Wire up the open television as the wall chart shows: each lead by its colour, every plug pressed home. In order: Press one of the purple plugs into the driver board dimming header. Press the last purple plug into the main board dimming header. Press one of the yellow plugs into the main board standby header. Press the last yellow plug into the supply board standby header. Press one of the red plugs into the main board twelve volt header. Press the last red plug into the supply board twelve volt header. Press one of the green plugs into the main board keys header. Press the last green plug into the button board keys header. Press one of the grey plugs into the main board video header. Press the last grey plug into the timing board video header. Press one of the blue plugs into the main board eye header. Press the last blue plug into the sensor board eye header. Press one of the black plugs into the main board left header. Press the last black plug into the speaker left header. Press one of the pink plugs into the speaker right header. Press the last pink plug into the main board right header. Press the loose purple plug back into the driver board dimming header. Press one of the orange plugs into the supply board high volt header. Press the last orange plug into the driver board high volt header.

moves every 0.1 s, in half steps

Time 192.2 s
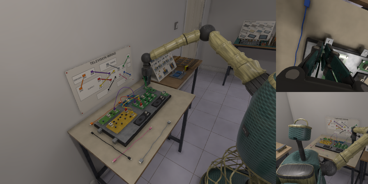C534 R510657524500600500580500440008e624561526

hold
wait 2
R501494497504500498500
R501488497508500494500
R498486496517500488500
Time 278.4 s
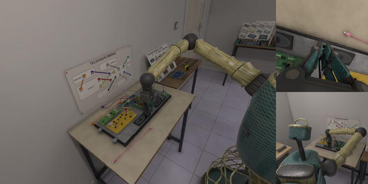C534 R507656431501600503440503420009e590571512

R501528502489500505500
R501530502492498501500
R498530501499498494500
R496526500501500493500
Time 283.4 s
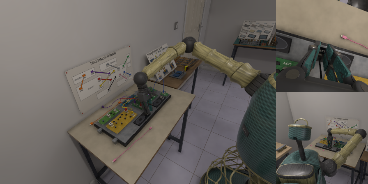C534 R507656432517598487440500420019e589577513

R505454491505500507500
R507434486509500509500
R509414481510500513500
R505404476510506513500
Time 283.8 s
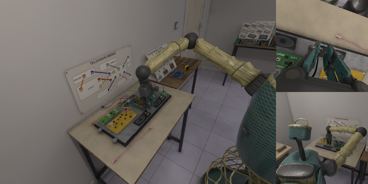C534 R508642429509599493440500420019e592568512

R494402472512516512500
R477410458511534510521
R459426437510556507500
R443448416505574502500
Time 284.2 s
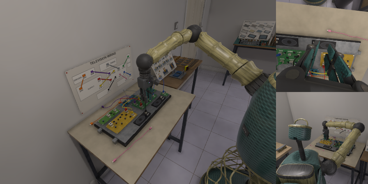C534 R504623420501600500421500438035e590554503

R430466400503586501500
R422482392501590502500
R418494392501590502500
R416504395500592500500
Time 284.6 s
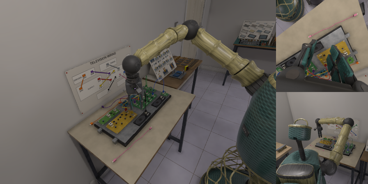C534 R487618397501600501400501501040e574544478

R415516397501592502500
R419532400495584504500
R427552403487572510500
R430572406476552519500
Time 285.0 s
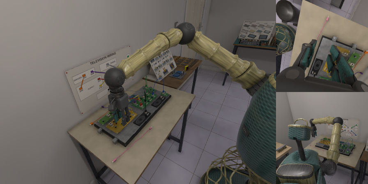C534 R470624375498600497420501560040e561545454

R437586407467530530500
R448594418461514539500
R461596432458504543500
R475590454458500545500
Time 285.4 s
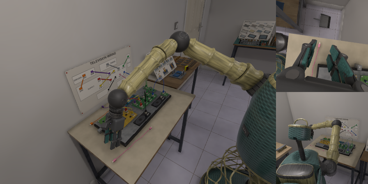C534 R458644356473592473430500571040e554555454

R490580476459500542500
R502560490465498535500e510502524
R508540499474498525500
R508522503485498515500
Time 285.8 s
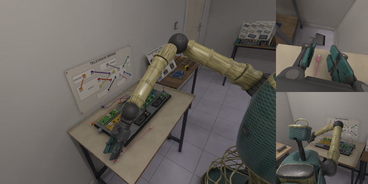C534 R457657352452573452429500571040e555557458

hold
hold
hold
hold
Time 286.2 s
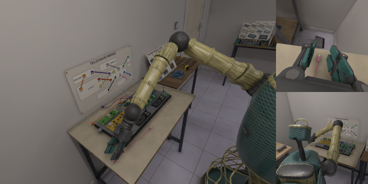C534 R457658353450571450429500570040e556555457

hold
R500516500500498500483
R499532498
R497542499500498500500
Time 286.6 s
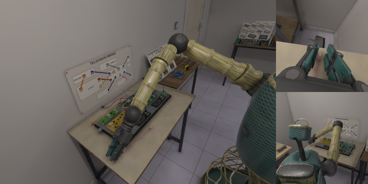C534 R457663353451571449428500570023e555557457

R497538499500496500500
R500530500
R499522503
R500510500
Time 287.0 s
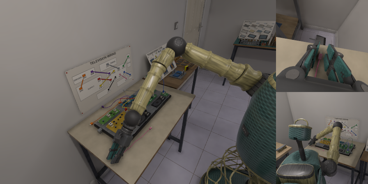C534 R457669353452571448427500569023e552561456

hold
hold
R499502498500498500500
R499500498500496500485
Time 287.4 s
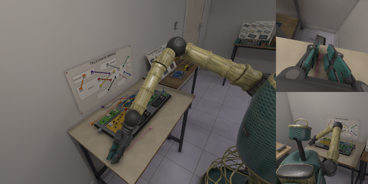C534 R457669353452571448426500568023e552562457

hold
hold
hold
R501496497
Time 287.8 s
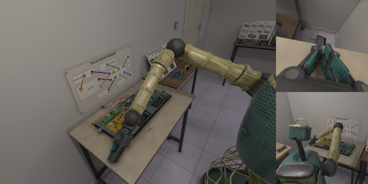C534 R457669353452571448426500567009e552564459

R501488502
R504474505501500497495
R512450512508500492495
R521430523516500486495
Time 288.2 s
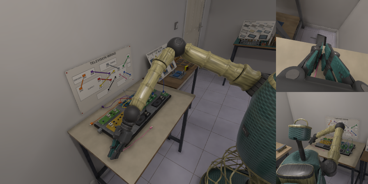C534 R458661355455574450426500567009e554564463

R535408535525498478500
R550398544533498470500
R563394558537500464500e541426504
R575394570538502463500e547418497
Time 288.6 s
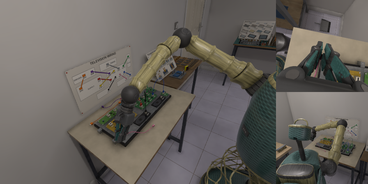C534 R468642365470590467426500567009e562553468

R578394584538508463500e553416496
R578396597536520462500e557418495
R573394610528538464500e564420502
R566396620521558469500
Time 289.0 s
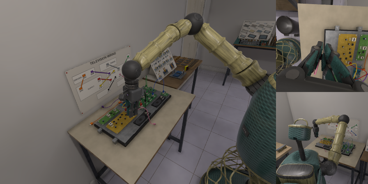C534 R487617388494600494442501582009e576535469

R562396626513574479500
R558402627506586489500
R560422620504590494500
R558446608503590497500
